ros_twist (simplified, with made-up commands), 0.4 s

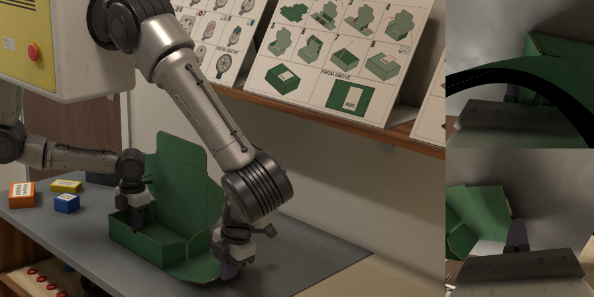R 254 -251 36, 0 20 -98, -1 -98 -20, 0. L 259 128 20, 1 0 -100, 0 -100 0, 10. Base. Camera -735 -1294 855, 64 69 -34, 74 -68 1

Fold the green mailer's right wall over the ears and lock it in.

right_twist: {linear: {x: 0.001, y: 0.055, z: 0.036}, angular: {x: 0.70, y: 0.00, z: 0.00}}
right_gripper: {position: 0.000}
left_twist: {linear: {x: -0.002, y: 0.000, z: 0.001}, angular: {x: 0.00, y: 0.00, z: 0.00}}
left_gripper: {position: 0.009}
cmd_vel: {linear: {x: 0.000, y: 0.000}, angular: {z: 0.000}}
